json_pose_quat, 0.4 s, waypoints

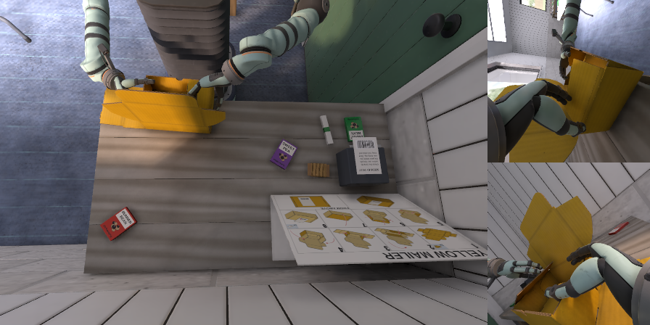R 466 -82 833, 3 100 1, 99 -3 14, 64, tips 20 3 105, 18 79 106, 4 80 105. L 512 89 857, 54 -18 -82, 12 98 -14, 49, tips 13 -12 105, 17 -73 106, 3 -74 105. Base. Camera 813 144 1500, -20 7 -98, 1 100 7
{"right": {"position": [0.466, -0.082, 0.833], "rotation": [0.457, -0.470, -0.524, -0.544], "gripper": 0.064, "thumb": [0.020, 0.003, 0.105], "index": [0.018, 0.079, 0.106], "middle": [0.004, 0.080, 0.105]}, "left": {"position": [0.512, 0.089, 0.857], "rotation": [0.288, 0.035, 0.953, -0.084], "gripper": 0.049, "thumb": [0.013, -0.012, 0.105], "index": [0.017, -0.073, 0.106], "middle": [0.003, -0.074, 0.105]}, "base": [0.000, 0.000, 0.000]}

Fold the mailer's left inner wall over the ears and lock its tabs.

{"right": {"position": [0.466, -0.082, 0.829], "rotation": [0.456, -0.468, -0.524, -0.546], "gripper": 0.067, "thumb": [0.013, 0.001, 0.105], "middle": [0.003, 0.080, 0.105]}, "left": {"position": [0.512, 0.082, 0.811], "rotation": [0.199, 0.034, 0.978, -0.041], "gripper": 0.054, "thumb": [0.013, -0.005, 0.104], "index": [0.018, -0.075, 0.105]}}
